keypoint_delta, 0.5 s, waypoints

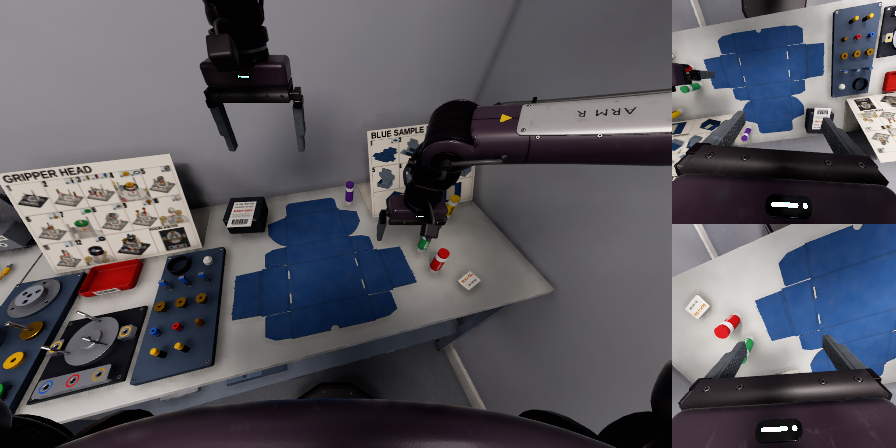R 168 434 340, -1 100 8, -100 -1 0, 110. L -122 202 364, 0 100 0, -100 0 0, 110. Base. Head 0 49. Camera 619, 0 76 66, 100 0 0

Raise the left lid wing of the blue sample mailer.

R503574545399510522491474489 L495593476532497474452501464 E500500
